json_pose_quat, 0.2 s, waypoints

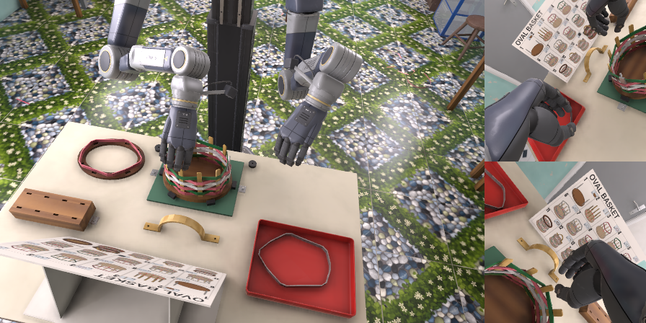R 484 -12 174, 11 -15 -98, 98 19 8, 17, tips 15 31 124, 21 63 125, 4 63 125, -12 63 121, -27 66 109. L 435 237 217, 0 0 -100, -86 51 0, 18, tips 15 -31 124, 21 -63 125, 4 -63 125, -13 -64 122, -28 -65 110. Base. Camera 977 170 813, -63 -5 -77, -16 98 7
{"right": {"position": [0.484, -0.012, 0.174], "rotation": [0.088, 0.636, 0.767, -0.023], "gripper": 0.017, "thumb": [0.015, 0.031, 0.124], "index": [0.021, 0.063, 0.125], "middle": [0.004, 0.063, 0.125], "ring": [-0.012, 0.063, 0.121], "little": [-0.027, 0.066, 0.109]}, "left": {"position": [0.435, 0.237, 0.217], "rotation": [0.001, 0.494, -0.870, 0.001], "gripper": 0.018, "thumb": [0.015, -0.031, 0.124], "index": [0.021, -0.063, 0.125], "middle": [0.004, -0.063, 0.125], "ring": [-0.013, -0.064, 0.122], "little": [-0.028, -0.065, 0.110]}, "base": [0.000, 0.000, 0.000]}

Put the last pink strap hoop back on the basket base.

{"right": {"position": [0.481, -0.033, 0.175], "rotation": [0.085, 0.645, 0.759, -0.028], "thumb": [0.015, 0.030, 0.124]}, "left": {"gripper": 0.017, "thumb": [0.015, -0.030, 0.124]}}
